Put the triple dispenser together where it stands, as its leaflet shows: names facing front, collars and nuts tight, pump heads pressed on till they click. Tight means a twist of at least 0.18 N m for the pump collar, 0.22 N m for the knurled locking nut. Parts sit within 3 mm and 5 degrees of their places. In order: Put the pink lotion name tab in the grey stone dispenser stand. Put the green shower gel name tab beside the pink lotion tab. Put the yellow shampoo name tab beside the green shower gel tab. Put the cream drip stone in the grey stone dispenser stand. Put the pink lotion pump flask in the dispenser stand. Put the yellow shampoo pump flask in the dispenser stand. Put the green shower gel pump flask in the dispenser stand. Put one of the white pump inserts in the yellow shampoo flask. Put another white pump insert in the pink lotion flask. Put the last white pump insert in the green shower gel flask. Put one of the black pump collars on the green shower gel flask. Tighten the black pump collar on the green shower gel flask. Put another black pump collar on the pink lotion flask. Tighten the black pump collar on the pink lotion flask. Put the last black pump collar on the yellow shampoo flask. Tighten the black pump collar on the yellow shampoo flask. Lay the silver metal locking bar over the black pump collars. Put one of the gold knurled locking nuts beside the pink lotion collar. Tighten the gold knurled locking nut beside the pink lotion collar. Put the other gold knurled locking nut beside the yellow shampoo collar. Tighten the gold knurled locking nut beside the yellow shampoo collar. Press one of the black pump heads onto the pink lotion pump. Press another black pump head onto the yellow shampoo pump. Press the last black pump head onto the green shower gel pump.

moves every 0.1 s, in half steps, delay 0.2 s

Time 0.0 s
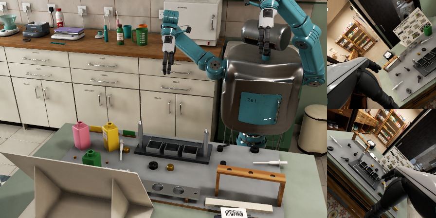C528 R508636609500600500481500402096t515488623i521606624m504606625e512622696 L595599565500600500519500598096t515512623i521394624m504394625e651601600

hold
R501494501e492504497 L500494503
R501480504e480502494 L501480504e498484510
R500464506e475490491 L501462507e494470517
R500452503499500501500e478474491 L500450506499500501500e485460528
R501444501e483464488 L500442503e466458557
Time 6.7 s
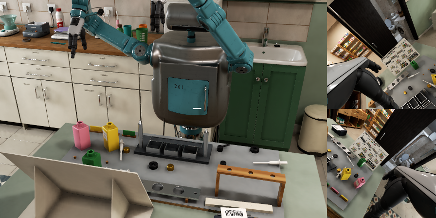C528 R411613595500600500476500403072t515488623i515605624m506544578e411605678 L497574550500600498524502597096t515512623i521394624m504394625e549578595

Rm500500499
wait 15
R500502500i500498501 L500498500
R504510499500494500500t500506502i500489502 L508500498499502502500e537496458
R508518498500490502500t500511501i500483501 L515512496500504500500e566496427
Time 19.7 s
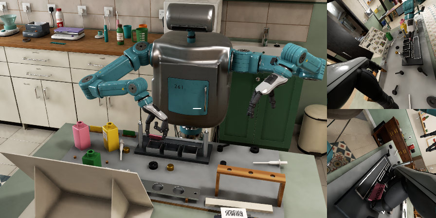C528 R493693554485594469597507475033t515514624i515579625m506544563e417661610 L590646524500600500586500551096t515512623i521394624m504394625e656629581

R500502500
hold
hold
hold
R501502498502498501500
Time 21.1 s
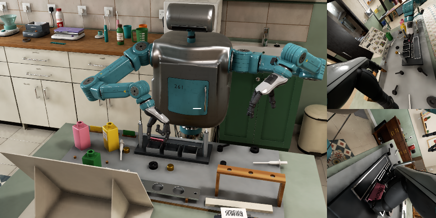C528 R494695552484591462597507476034t515513624i515579625m506545563e418664611 L590646524500600500586500551096t515512623i521394624m504394625e656629581

R502510514462498504500
R499510513463498501500t500516498i502485498
R498504509477498500500
R499500504491500498500
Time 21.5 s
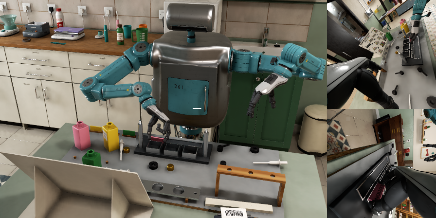C528 R495696554482576438597503476034t515514624i515579625m506545563e415669620 L590646524500600500586500551096t515512623i521394624m504394625e656629581

R500500500
hold
Rt500512499i501489499
R500504500t500504500i500496500
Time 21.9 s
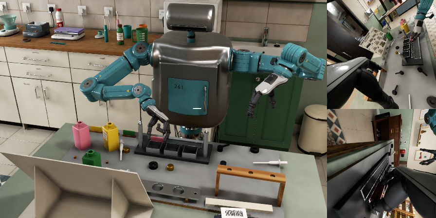C528 R494696554483571432597501476033t515514624i515579625m506545563e415670622 L590646524500600500586500551096t515512623i521394624m504394625e656629581

R500508500t500499500i500501500
R500508500t500499500i500501500
R500502500t500498500i500502500
R500496500t500498500i500502500
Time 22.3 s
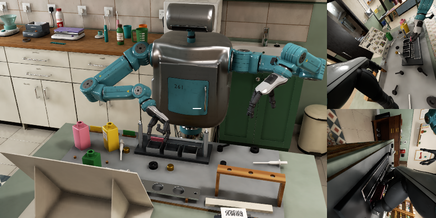C528 R494697554483571432597501476036t514512625i515581625m506545563e415671623 L590646524500600500586500551096t515512623i521394624m504394625e656629581

R500488500t500496500i500505500m500500502
R500478500i500504500m500499506
R500468500t501498500m500498507
R493464504504500501500m500499507
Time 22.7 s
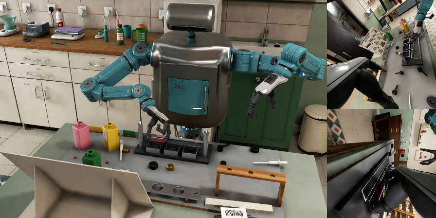C528 R494695554483571432597501476041t514509625i515585625m506544564e415670622 L590646524500600500586500551096t515512623i521394624m504394625e656629581

R482466511510500498500m500500505
R460478523521500495500
R437490535533500492500
R415506549543502489500m500500501
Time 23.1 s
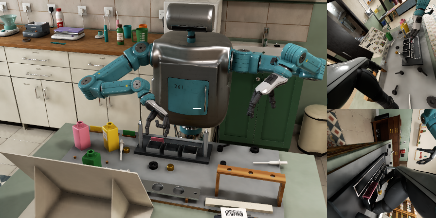C528 R492688556484575436597501476042t515508625i515586625m506543573e411663623 L590646524500600500586500551096t515512623i521394624m504394625e656629581

R403514558550502487500
R405516555550502487500
R417514548542502487500
R441512534531502490500
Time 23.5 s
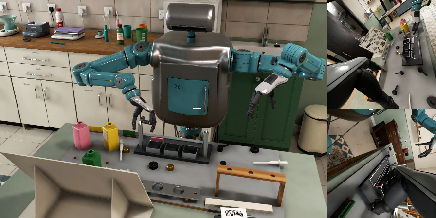C528 R474690568490593463597501476042t515508625i515586625m506543574e402650639 L590646524500600500586500551096t515512623i521394624m504394625e656629581

R464506522519500495500
R484504510510500498500
hold
R498502500
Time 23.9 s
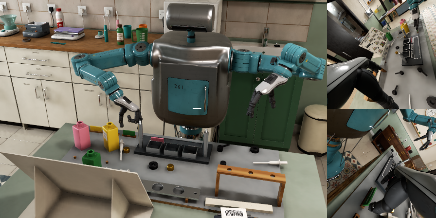C528 R463693575496598482597500476042t515508625i515586625m506543574e401647646 L590646524500600500586500551096t515512623i521394624m504394625e656629581

hold
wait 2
R500510498502500501500
R497522497
R497526497
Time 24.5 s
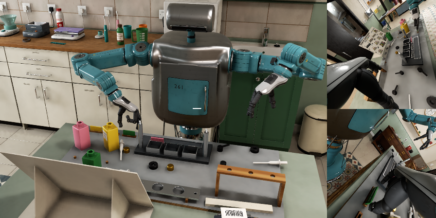C528 R462693575496598483597500475042t515508625i515586625m506543574e401647645 L590646524500600500586500551096t515512623i521394624m504394625e656629581

R497524497
R498514499
hold
hold
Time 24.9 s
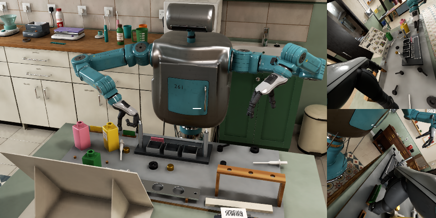C528 R462698575495599484597501475042t515508625i515586625m506543574e401648645 L590646524500600500586500551096t515512623i521394624m504394625e656629581

hold
R500502500t500505500i500495500
Rt500510500
Ri500495500
Rt500503500i500495500
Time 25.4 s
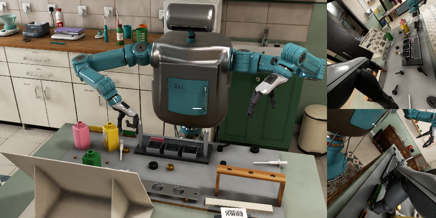C528 R462699575495599484597501475036t515512625i515582625m506543574e401648645 L590646524500600500586500551096t515512623i521394624m504394625e656629581

Ri501494500
Rt500507499i501489499m500500497
R500498500t501513498i502486498
R500494500t501513498i501487498m500500497
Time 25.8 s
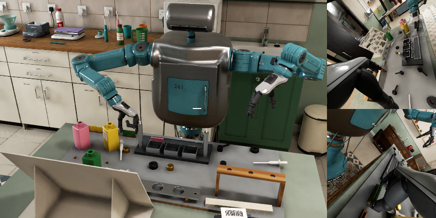C528 R462699575495599484597501475034t515513625i515580625m506543573e401649645 L590646524500600500586500551096t515512623i521394624m504394625e656629581

R500486500t501516498i501485498m500500497
R502480500m500500497
R508474498502500500500i501485498m500500497
R518470497504500499500m500500497
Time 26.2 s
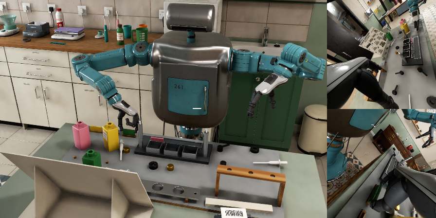C528 R462696575495599484597501475033t515514624i515579625m506543569e401648645 L590646524500600500586500551096t515512623i521394624m504394625e656629581

R542470493510500499500e507504453
R565470489516502498500m500500497
R588474482522502496500
R600480472526500497500
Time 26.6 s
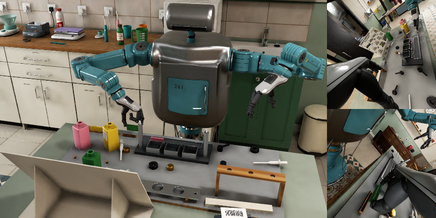C528 R471690574496599491597502475033t515514624i515579625m506543566e403649635 L590646524500600500586500551096t515512623i521394624m504394625e656629581

R605486459526500497500m500501498
R602494445526502497500
R594506431526502495500e585508387
R583516423526500495500
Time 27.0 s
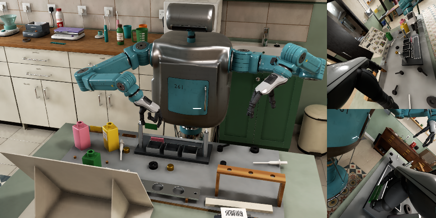C528 R492687566498599511597505475033t515514624i515579625m506544563e416654609 L590646524500600500586500551096t515512623i521394624m504394625e656629581

R569520422522500496500
R554520430518502497500
R537514449512502497500
R521510468506500499500
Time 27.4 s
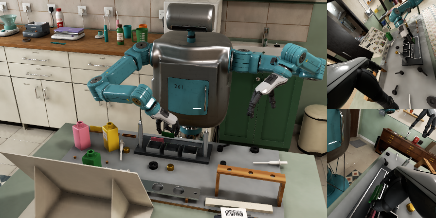C528 R508690551500596529597508476033t515514624i515579625m506544563e435655590 L590646524500600500586500551096t515512623i521394624m504394625e656629581

R508504483502500500500
hold
hold
hold
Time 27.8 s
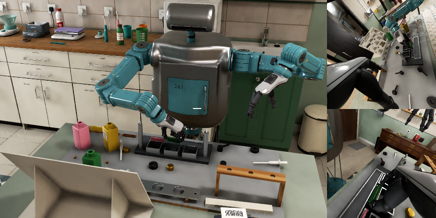C528 R511691547500595533597508476033t515514624i515579625m506544563e440655587 L590646524500600500586500551096t515512623i521394624m504394625e656629581

hold
R500506500
R501508498501500498500
R503508495
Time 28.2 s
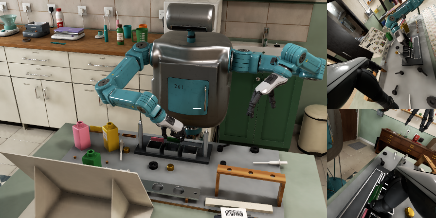C528 R511691547500595532597508476033t515514624i515579625m506544563e440656587 L590646524500600500586500551096t515512623i521394624m504394625e656629581

R502506493
R502506493
R503506495496500501500
R504502501483498504500
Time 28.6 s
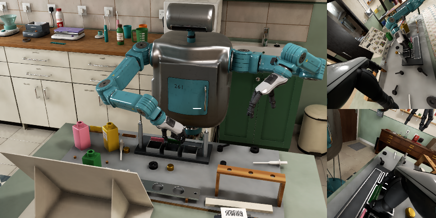C528 R512693546501594533597507476033t515514624i515579625m506544563e441656587 L590646524500600500586500551096t515512623i521394624m504394625e656629581

R504500509470498506500
R504498515462498506500
R503500518460498506500
R500504516461498502500
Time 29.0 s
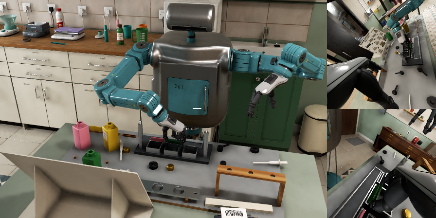C528 R512693547498599514597506476033t515514624i515579625m506544563e437656590 L590646524500600500586500551096t515512623i521394624m504394625e656629581

R498506517465498499500e464504528
R499502513479500499500
R499500504492500500500
hold
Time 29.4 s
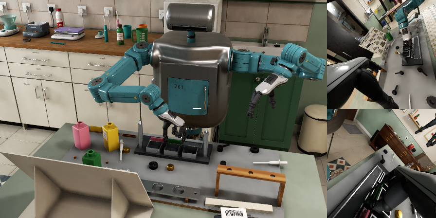C528 R512694549497599490597501476033t515514624i515579625m506544563e430657595 L590646524500600500586500551096t515512623i521394624m504394625e656629581

hold
Rt501512499i501489499m500501500
R500502500t500504500i500496500m500501500
Rt500499500i500501500m500499500
Rt500499500i500501500m500499500
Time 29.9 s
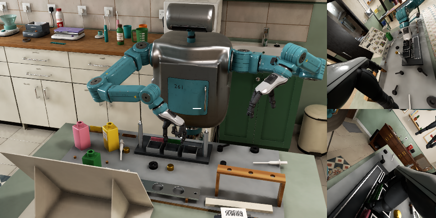C528 R512694549497599489597500476034t515513624i515580625m506545563e430657595 L590646524500600500586500551096t515512623i521394624m504394625e656629581

R500496500t500498500i500502500
R500490500t500498500i500502500
R500482500t500497500i500503500
R496474501m500500503
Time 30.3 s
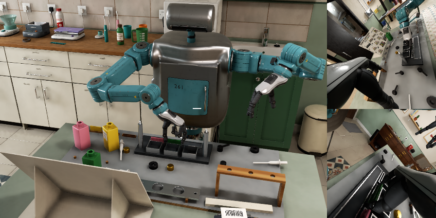C528 R512693549497599489597500476037t515511625i515582625m506544563e430657595 L590646524500600500586500551096t515512623i521394624m504394625e656629581

R483470506t500499500m500500506
R463470516m500500506
R435474527m500500506
R412476537498500500500m500500505
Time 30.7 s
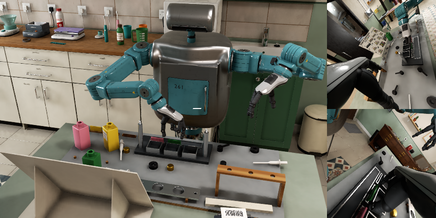C528 R508687550497599489597500476040t515509625i515584625m506544568e426654597 L590646524500600500586500551096t515512623i521394624m504394625e656629581

R396480545m500500504
R388484547500500500500
R386490548500500500500
R384492548498500500500m500500501
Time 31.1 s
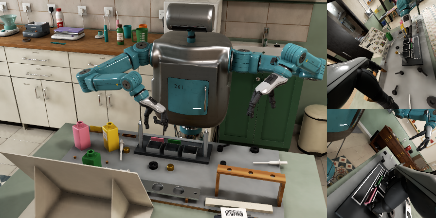C528 R487683559497599487597500476040t515509625i515584625m506544573e411651614 L590646524500600500586500551096t515512623i521394624m504394625e656629581

R385498550e455468615
R385504550e465462614
R384510548500500500500
R386518546499500502500
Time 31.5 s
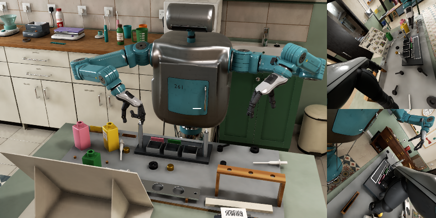C528 R462682570497599486597500476040t515509625i515584625m506544574e401645638 L590646524500600500586500551096t515512623i521394624m504394625e656629581

R388528545499500502500
R390534547
R399534542498500500500
R414530536
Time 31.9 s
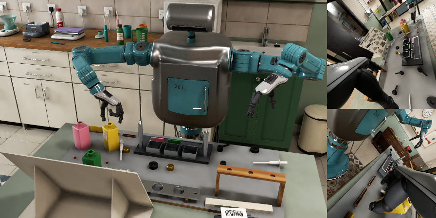C528 R438688579496599484597500476040t515509625i515584625m506544574e400637659 L590646524500600500586500551096t515512623i521394624m504394625e656629581

R440522526
R465514515500500502500
R483506506
hold
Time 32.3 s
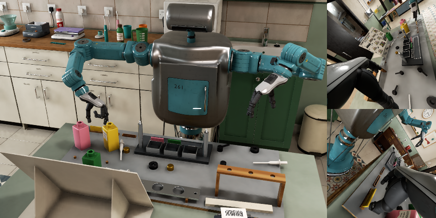C528 R424693585496599483597499476040t515509625i515584625m506544574e401634665 L590646524500600500586500551096t515512623i521394624m504394625e656629581

R500500500
hold
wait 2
R500512498t500499500i500501500
R500522498
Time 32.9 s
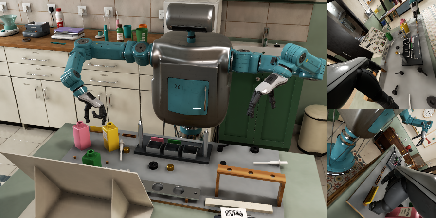C528 R423693585496599484597500476040t515509625i515584625m506544574e401634666 L590646524500600500586500551096t515512623i521394624m504394625e656629581

R499526496500502500500
R501524496
R501516498
R500506500
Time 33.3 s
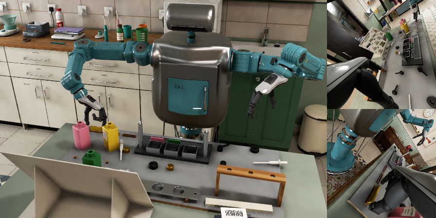C528 R423697585496599484597500475041t515508625i515585625m506544574e401635664 L590646524500600500586500551096t515512623i521394624m504394625e656629581

hold
hold
Rt500502500i500497500
R500502500t500504500i500495500
Ri500495500
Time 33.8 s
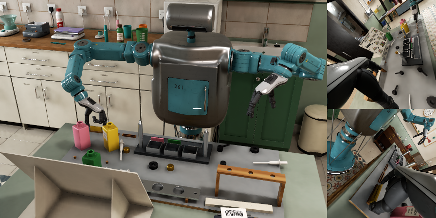C528 R423699585496599484597500475041t515509625i515585625m506544574e401635664 L590646524500600500586500551096t515512623i521394624m504394625e656629581

Rt500504500i500495500
Rt500503500i500499500
Rt500502500i500497500
R500496500t501507499i501491499m500500498
R500492500t501513498i502486498m500500497
R500486500t501514498i502486498m500500497
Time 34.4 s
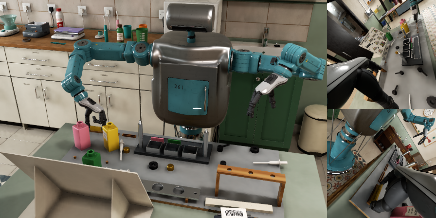C528 R423699585496599484597500475035t515512625i515580625m506544574e401635664 L590646524500600500586500551096t515512623i521394624m504394625e656629581

R502480500t501516498i502484498m500500497
R510474498i501484498m500500497
R521472495502500500500m500500497
R547474490506500499500m500500497
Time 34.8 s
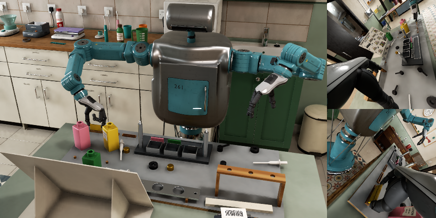C528 R424695585496599484597500475033t515513624i516579625m506544570e401634665 L590646524500600500586500551096t515512623i521394624m504394625e656629581

R573478486510500499500
R596480481512500499500m500500497
R614482477514500497500
R620486476514500497500m500500497e501538415
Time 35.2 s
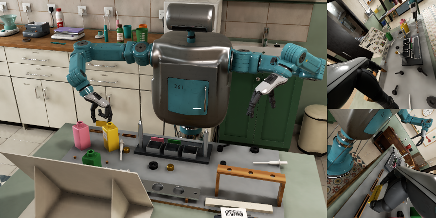C528 R436690582496599489597501475033t515513624i515578625m506544567e400638659 L590646524500600500586500551096t515512623i521394624m504394625e656629581

R619486474514500498500e508536401
R618488470516500498500e517536388
R617494464515502496500m500501499
R615498458514502497500
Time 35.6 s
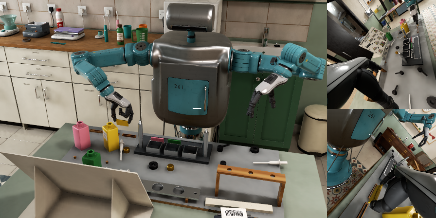C528 R461687578497600499597503475033t515513624i515578625m506544564e402646637 L590646524500600500586500551096t515512623i521394624m504394625e656629581

R614498454514502498500
R614500452514500498500
R613500450514500497500e575510390
R613502450514500497500
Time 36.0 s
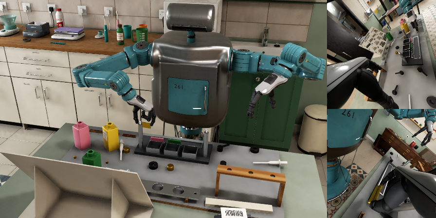C528 R486686569498599511597505475034t515513624i515578625m506545563e414653611 L590646524500600500586500551096t515512623i521394624m504394625e656629581

R611504449512502497500
R604508440512502497500
R596514432514502497500
R582520432512500497500
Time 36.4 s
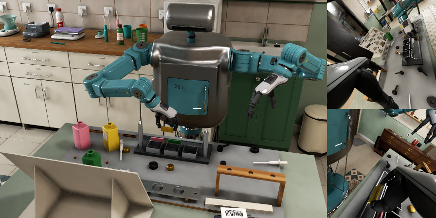C528 R511686559500598522597506475034t515513624i515578625m506545563e433654591 L590646524500600500586500551096t515512623i521394624m504394625e656629581

R564520436510500498500
R541516452506502499500
R523512469
R508506483
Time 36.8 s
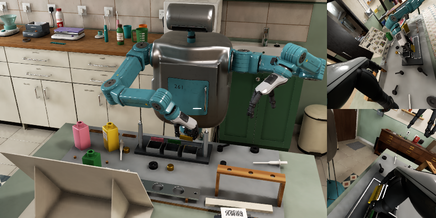C528 R528690546501595531597507476034t515513624i515578625m506545563e453654581 L590646524500600500586500551096t515512623i521394624m504394625e656629581

R500502494500500498500
hold
hold
hold
